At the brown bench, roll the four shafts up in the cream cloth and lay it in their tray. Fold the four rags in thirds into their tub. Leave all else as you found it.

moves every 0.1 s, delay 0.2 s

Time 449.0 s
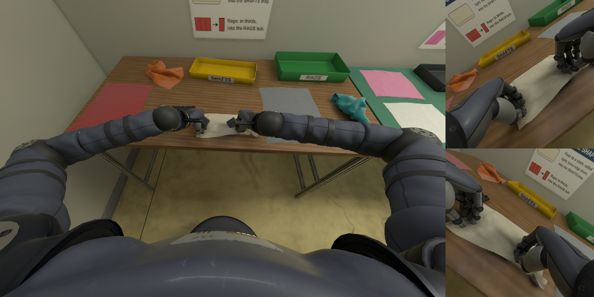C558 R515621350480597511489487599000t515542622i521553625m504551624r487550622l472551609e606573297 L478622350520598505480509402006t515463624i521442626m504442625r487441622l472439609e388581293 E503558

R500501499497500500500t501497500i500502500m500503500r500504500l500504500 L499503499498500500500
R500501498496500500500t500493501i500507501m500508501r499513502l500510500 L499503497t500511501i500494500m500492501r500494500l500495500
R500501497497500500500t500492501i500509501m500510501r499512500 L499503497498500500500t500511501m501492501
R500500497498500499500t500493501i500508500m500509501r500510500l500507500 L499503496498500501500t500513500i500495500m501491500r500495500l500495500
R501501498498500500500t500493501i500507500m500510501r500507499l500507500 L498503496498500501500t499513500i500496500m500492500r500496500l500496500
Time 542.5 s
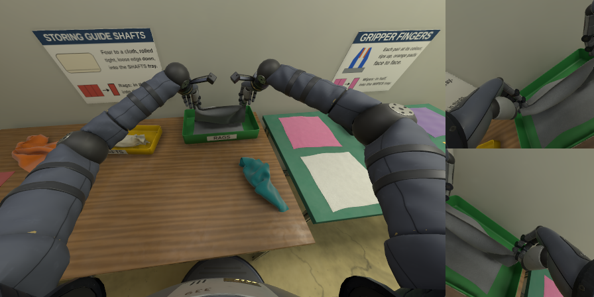C548 R523593400492599510483489598000t518547622i526556626m505553625r487549622l472551609e586552312 L470593394505599511505511401000t516443617i525454624m503449625r488453622l473451610e412569310 E500548

R499513480499500500500 L498513479
R499513479 L498513479
R499512479 L499512480
R500510483 L500510483
R501509486e509501495 L501510485
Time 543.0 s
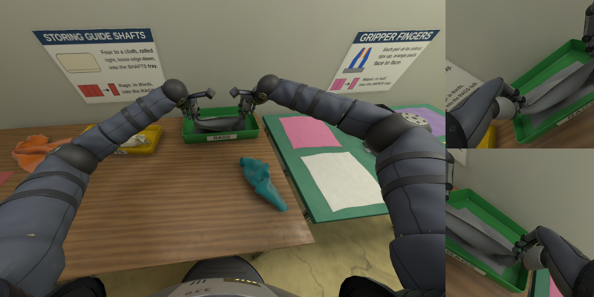C548 R522600389492599509483489598000t518547622i526556626m505553624r487549622l472551609e594556309 L469600383506599511505511401000t516443617i525454624m503449625r488453622l473451610e405575305 E500548

R502509487 L501509487
R501507488 L501508488
R501504493 L500504493
L500501497
hold
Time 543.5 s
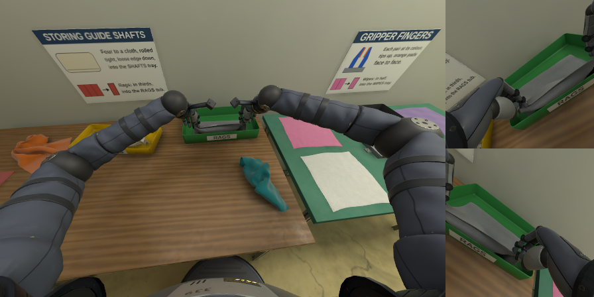C548 R523603383492599509483489598000t518547622i526556626m505553624r487549622l472551609e597556307 L470603376506599511505511401000t516443617i525454624m503449625r488453622l473451610e402578303 E500548

R500500500
hold
hold
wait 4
R499504507 L499503507e501497501
R499507514 L498507514
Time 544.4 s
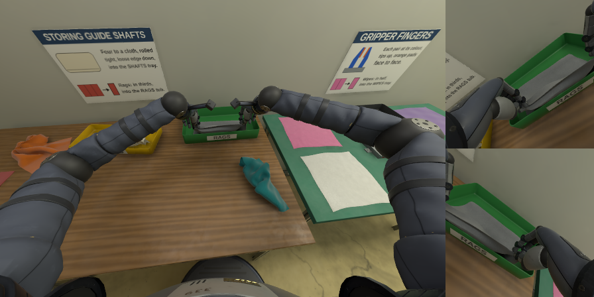C548 R523604382492599509483490598000t518547622i526556626m505553624r487549622l472551609e597556307 L470603376506599511505510401000t516443617i525454624m503449625r488453622l473451610e402578303 E500548

R498509517 L498509517499500500500
R498508516499500500500 L498509516
R499506514 L498506515499500500500
R499506514 L499506514
R499509516499500500500 L498508515499500500500
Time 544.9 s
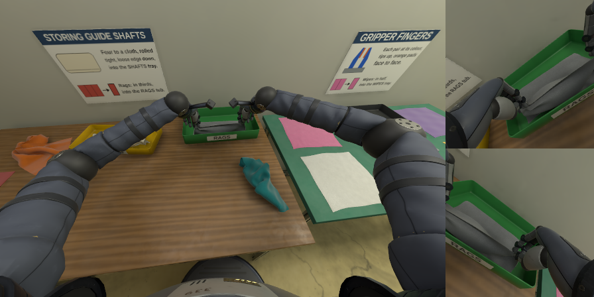C548 R522608390492599508483491598000t518547622i526556626m505552624r487549622l472551609e592559309 L469608384506599509505509401000t516443617i525454624m503449625r488453622l473451610e406578304 E500548

R498511518 L498511517
R498512519499500500500i494481492 L497512519499500499500
R498511518 L498512518
R498510515 L498510516500500500500
R499510513t501523488 L498510513
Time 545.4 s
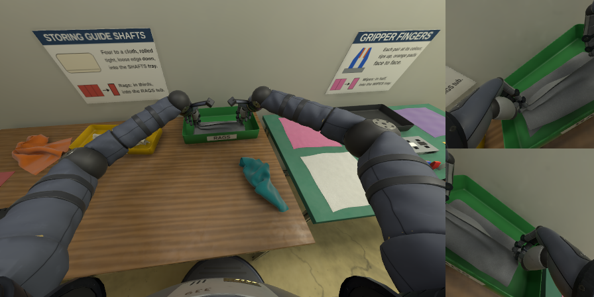C548 R521614399492600506482493598000t519547622i528555626m505552624r487549622l472551609e583562313 L468614393506600507505507400000t516443617i525454624m503449625r488453622l473451610e411579306 E500548

R499510513 L499510512
R499510513i492483493 L499510512
R499511512 L498511512
R499511511t501523487 L498510511
R499507506i493482492r500499500 L499507506
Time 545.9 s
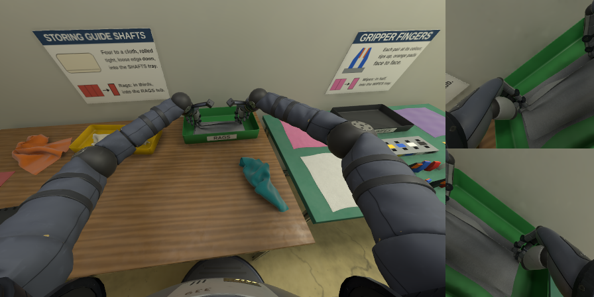C548 R520619406492600506482493598000t518547622i526555626m505552624r487549622l472551609e576565315 L467619400506600507505507400000t516443617i525454624m503449625r488453622l473451610e416580308 E500548

R500502502 L500502502
Ri496481491m500493497
Ri501479491
hold
hold
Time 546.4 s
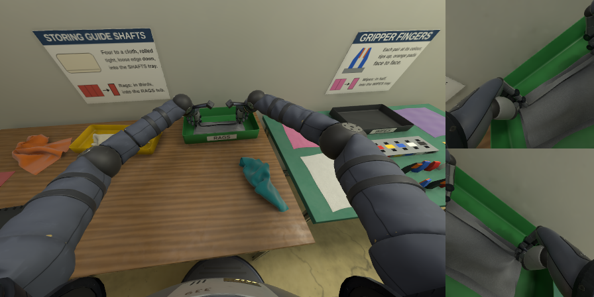C548 R519621408492599506482493598000t516548622i519557626m503552624r487548622l472551609e573566315 L467621402506600507505507400000t516442617i525454624m503449625r488453622l473451610e417580309 E500548

hold
R500502499i495480491l500499500 L500502499
R500504499499500500500 L500504499
R500506499 L500506499
R500506499 L500506500
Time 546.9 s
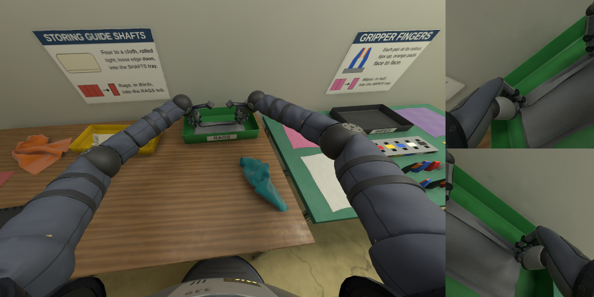C548 R520622408492600506482493598000t519547622i525557626m504551624r487548622l472550610e573567315 L467622402506600507505507400000t516442617i525454624m503449625r488453622l473451610e417581309 E500548

L500505500499500500500
Rt500523487
hold
hold
R500502502499500500500 L499503501498500500500
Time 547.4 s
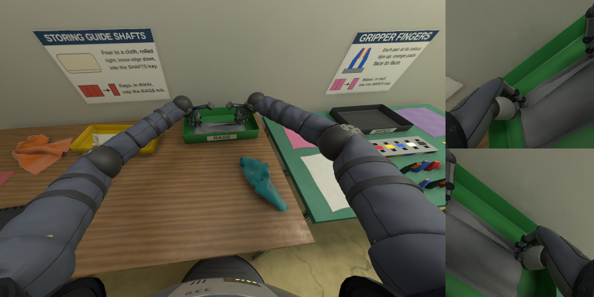C548 R520623408492600505482493598000t519548622i525557626m504550624r487548622l472550609e573567315 L467622402506600507505507400000t516442617i525454624m503449625r488453622l473451610e418581309 E500548

R500502503498500500500t500519491i495483493m500497498r500501500l500502500 L499502502t502492496i495507496m501506497r500498500l500499500
R500502504498500499500t498504498i496492496m500503500r500507500l498507500 L499502503498500500500t500507503i496499499m501499499r500493500l500496500
R500501504498500499500t497492502i497498498m500506501r500510500l500507500 L499502504498500500500t499517506i497493501m501496500r500490501l500491500
R500501504t497483503i498505499m500512502r500514501l500512500 L499502504t500526507i499488501m501489500r500487500l499485500
R500501504t497484503i497500499m500508502r500505500l501505500 L500501504499499500500t500527509i499490502m501493501r500495500l501495499
R500500504499501500500t497481501i498508499m500511500r500508500l500507500 L499501504499499500500t501538509i497483502m502485501r500492499l500491500
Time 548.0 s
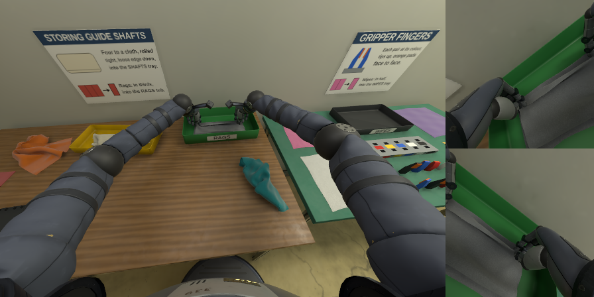C548 R519623409492600502482496598000t518545622i523559626m504554624r487556622l472556609e569567316 L467623403507600504505504400000t515442617i523450624m503447625r488445622l473445610e420580310 E500548

R499500503t497487501i499503500m500503500r500502499l501504500 L499500503499500500500t501541510i499483503m502489501r500498500l500497500
R499500503t498483500i500507500m500507500r500508500l501508500 L500500503t502554508i497476502m502481500r500491500l500492500
R500501503m500504500l500507500 L501500503t505539504i498479502m501489499l500493500
R500501502i501504500 L501500502t501507499i500496500m499498500
Lt499492500i501503501m499504501
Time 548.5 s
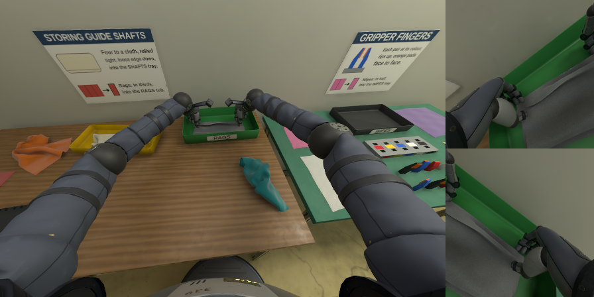C548 R519623411493600501483498599030t514522624i520566625m504566625r487566622l473567610e566567316 L467623405507600503505502400041t516485625i520430625m505429625r487435622l473433609e422579311 E500548

Rt500499500 Lt498486500i501505500m499505501
R500500500t500501500 L500499500t499488500
R500497500t500503500 L500497500t499491500
R500494500t501504500 L500494500
R500492500t501505500 L500493500t500498500e498493502
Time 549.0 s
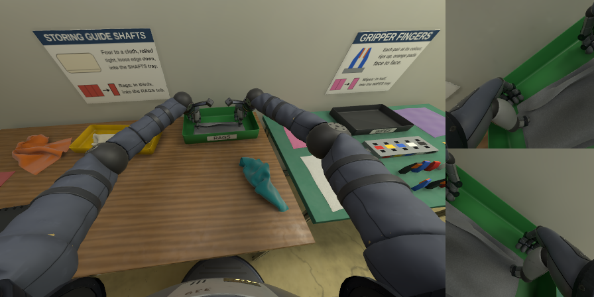C548 R519623411493600501483498599036t514518624i521568625m504568625r487569622l472571609e565567316 L467623405507600503505502400033t515479625i520431625m504431626r487431622l473429609e422579311 E500548

R500491500t501505500 L500492500
R500487500 L500488500
R500483500e502488503 L500484499
R500481500 L500481500t500501500
R500483500 L500482500
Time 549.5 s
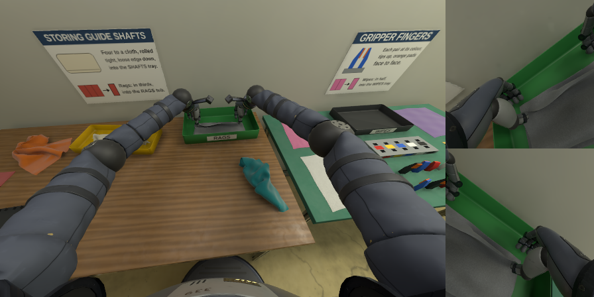C548 R519618411493600501483497599029t515524624i521568625m504569625r487569622l472571609e567563317 L466618405507600503505503400028t515474625i521431625m504431626r487431622l473429609e421576311 E500548

R500489500 L500489500
hold
L500500500
hold
hold
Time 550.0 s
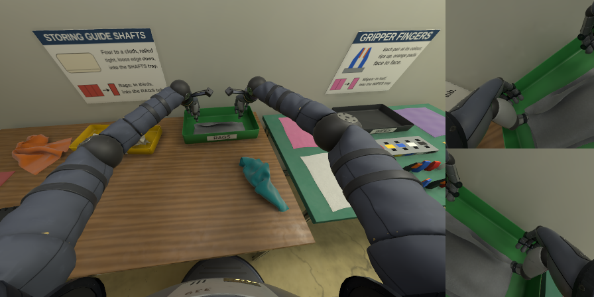C548 R519612411493600501483497599029t515525624i521568625m504569625r487569622l472571609e567560317 L466612405507600503505503400029t515475625i521431625m504431626r487431622l473429609e421573312 E500548

hold
R500500499
L501499499
R500500499
hold
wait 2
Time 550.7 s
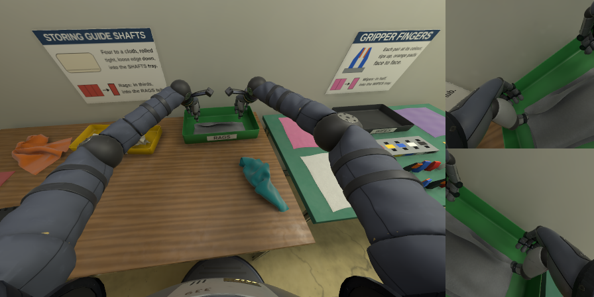C548 R519612411493600501483497599029t515525624i521568625m504569625r487569622l472571609e568560317 L467612405507600503505503400029t515475625i521431625m504431626r487431622l473429609e421573312 E500548

R492500497500501500500t500502500i500499500m500499500 L491495495501500500500
R485500494500502500500t500500501i500501500m500501500 L482489491503500500500r500499500l500499500
R480499492500502500500 L476486489504500500500
R480499492501503500500t500499500r500501500l500501500 L477486488503501500500t500501500m500499500
R481500493501503500500 L478487488503501500500
R482501494500502500500 L479488489503501500500
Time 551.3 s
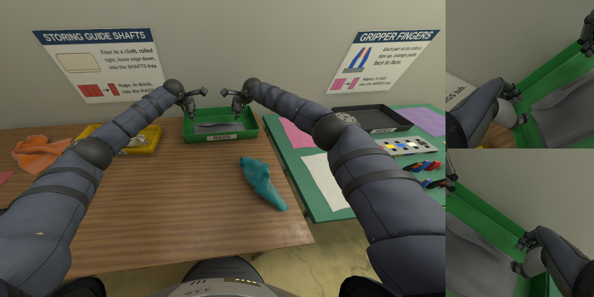C548 R513612409493600502486497599030t515525625i521569625m504569625r487569622l472571609e566560317 L459607402507600507505507400029t515475625i521431625m504431626r487430622l473428609e410574308 E500548

R481503494500501500500 L478490489502500500500
R480504493 L478492488502500500500e478497488
R479505492 L478494487e478496487
R481505493 L478494488501500500500
R482506495 L480495489501500500500
